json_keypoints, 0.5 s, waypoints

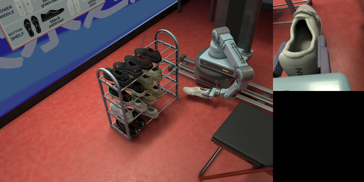R 267 27 111, 15 -98 -13, -99 -16 1, 54. Base. Camera 1738 741 1593, -51 -54 -67, -66 75 -10
{"arm": {"points": [248.6, 144.4, 126.5, 303.7, 32.5, 111.2, 230.3, 21.0, 111.7]}, "base": [0.0, 0.0, 0.000]}

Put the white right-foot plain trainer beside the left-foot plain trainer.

{"arm": {"points": [267.5, 161.0, 125.8, 318.3, 48.3, 111.2, 253.2, 38.2, 111.7]}, "base": [0.0, -0.3, 0.000]}
